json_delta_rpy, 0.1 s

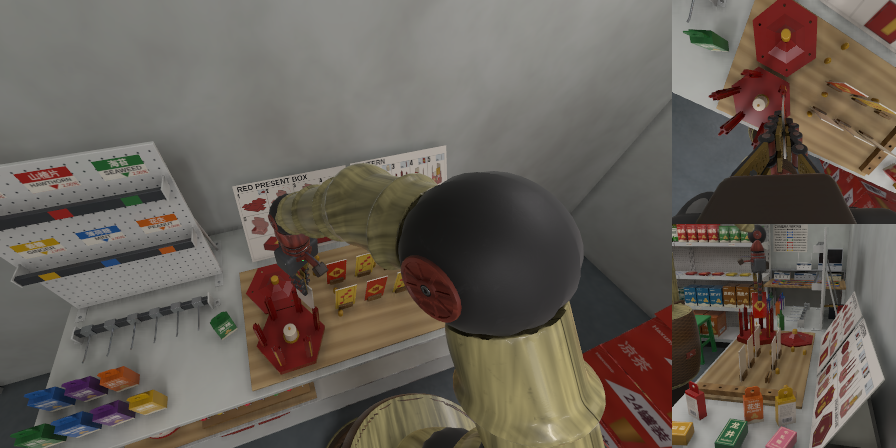R 454 230 254, 1 0 -100, 66 -75 0, 2. Camera 53 185 945, 66 -7 -75, -11 -99 0

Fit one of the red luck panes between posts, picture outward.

{"arm": {"position": {"x": 0.1, "y": 0.4, "z": -0.4}, "grip": 0.00}}
